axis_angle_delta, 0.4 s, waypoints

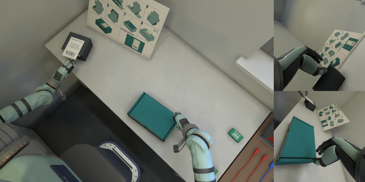R 482 -93 130, 1 1 -100, 50 86 2, 20, tips 12 23 104, 17 56 105, 3 55 105. L 357 469 95, 81 23 -54, -55 2 -83, 24, tips 13 -21 105, 17 -58 106, 4 -58 105. Base. Camera 262 -49 1058, 21 19 -96, 69 -73 1

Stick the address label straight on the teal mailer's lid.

right position: 0.0 0.0 0.0; gripper: 2.0; thumb: 0.0 0.0 0.0; index: 0.0 0.0 0.0; middle: 0.0 0.0 0.0
left position: -1.9 4.3 -1.5; rotation: -0.37 -0.51 0.78 15.5; gripper: 2.4; thumb: 0.0 0.0 0.0; index: 0.0 0.0 0.0; middle: 0.0 0.0 0.0
base: 0.0 0.0 0.0
